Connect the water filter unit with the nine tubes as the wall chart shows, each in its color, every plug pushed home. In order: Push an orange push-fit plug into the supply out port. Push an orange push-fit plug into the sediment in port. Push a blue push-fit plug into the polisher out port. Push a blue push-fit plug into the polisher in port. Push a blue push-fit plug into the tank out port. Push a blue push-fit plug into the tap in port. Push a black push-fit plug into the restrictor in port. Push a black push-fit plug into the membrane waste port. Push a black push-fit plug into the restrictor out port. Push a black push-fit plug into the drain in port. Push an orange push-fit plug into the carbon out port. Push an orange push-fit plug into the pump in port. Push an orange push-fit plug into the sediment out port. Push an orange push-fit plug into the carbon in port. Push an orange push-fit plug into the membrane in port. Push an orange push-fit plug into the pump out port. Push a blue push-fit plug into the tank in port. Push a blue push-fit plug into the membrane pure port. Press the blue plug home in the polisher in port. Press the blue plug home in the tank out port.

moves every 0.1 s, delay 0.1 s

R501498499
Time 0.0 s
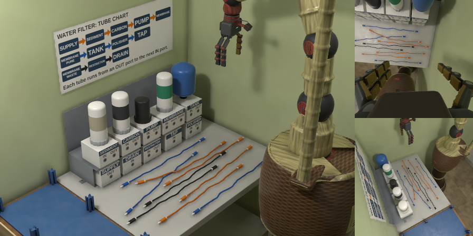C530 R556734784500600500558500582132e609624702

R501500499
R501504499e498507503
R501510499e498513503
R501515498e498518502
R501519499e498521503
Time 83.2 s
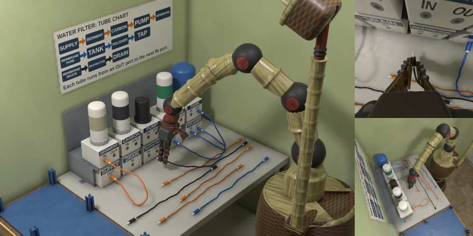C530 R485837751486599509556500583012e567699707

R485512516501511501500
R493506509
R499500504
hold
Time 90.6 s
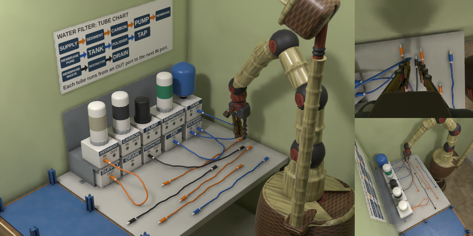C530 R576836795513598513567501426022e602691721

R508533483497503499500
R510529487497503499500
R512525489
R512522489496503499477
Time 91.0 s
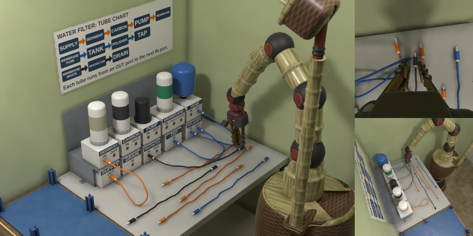C530 R574845793513598514568502426022e599695725

R513517489
R513514489496504499500
hold
hold
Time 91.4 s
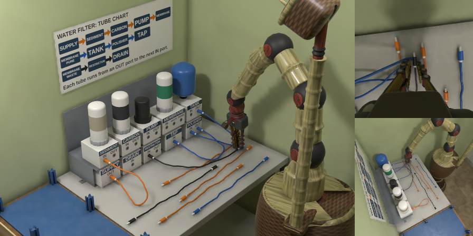C530 R573847793511598515568503427014e598696726

hold
hold
hold
hold
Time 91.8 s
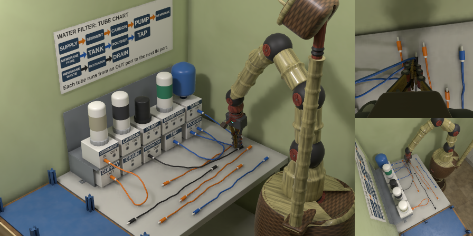C530 R573847794512598515568503427000e598696725

hold
R518504486495505498510
R518492487495505498520
R522483491
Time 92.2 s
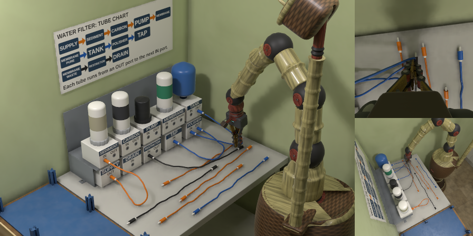C530 R573844794512598515568503427000e599696725

R525480496495504499500
R527482500
R523485503
R517493501
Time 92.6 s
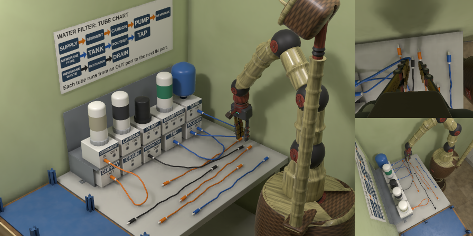C530 R578835795511598513568503426028e604691720

R514499497
hold
hold
R510510490497505495500
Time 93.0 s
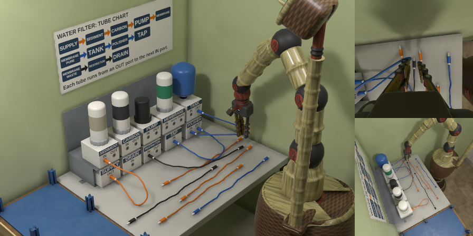C530 R578833796510599513568503426023e605690720

R505520487496506494500
R502528486496507494500
R501531487497506495500
R503530488498505496500
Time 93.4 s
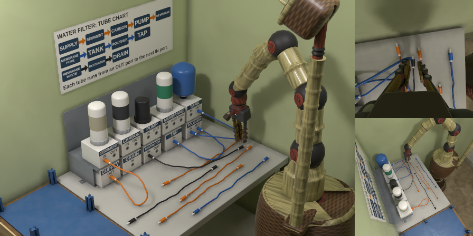C530 R576840794513599511565500424022e602692723

R507527490
R510523491
R511520490497504498478
R512516490496504498500
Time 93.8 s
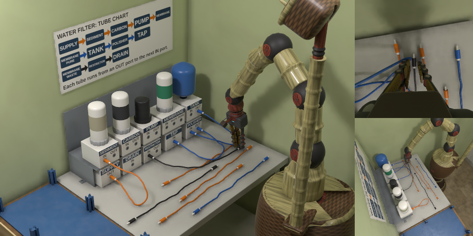C530 R574847794515598513564500423022e598697726

R513513490
hold
hold
hold
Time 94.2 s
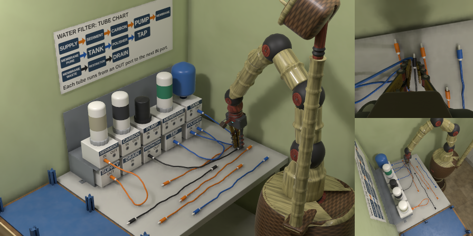C530 R574847794515598514565501424012e597697727

hold
hold
R518514486
hold
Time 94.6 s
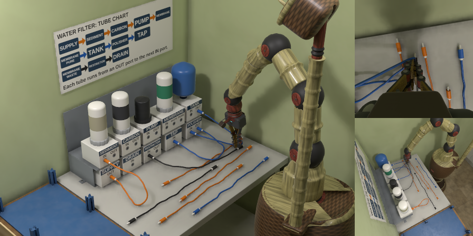C530 R573847794515598514565501424000e597697727

hold
hold
R517503486495504498510
R518492487495504498520
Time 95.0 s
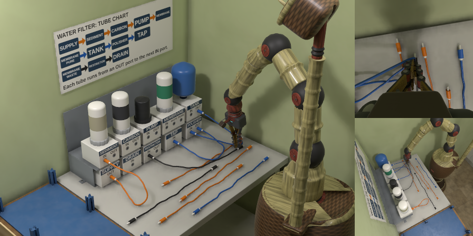C530 R573846794515598514565501424000e597697727

R521483492
R524479498
R526481500
R526485501
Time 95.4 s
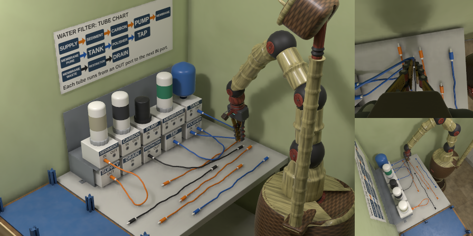C530 R576836795515598512565500424014e601692722

R519492500497504498500
hold
R514502495
hold
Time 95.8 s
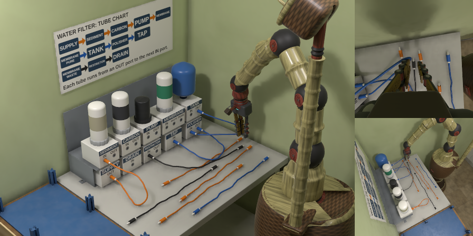C530 R578833797513599511564500423022e604690721

R514503494
R510510490497503495500
R505519487497502495500
R501527485
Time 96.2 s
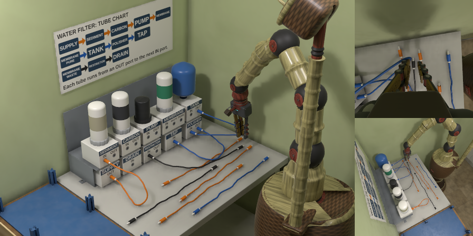C530 R578835796513599511564500424022e604691721

R500531486498502496500
R502530488
R505527491497502497500
R508523492
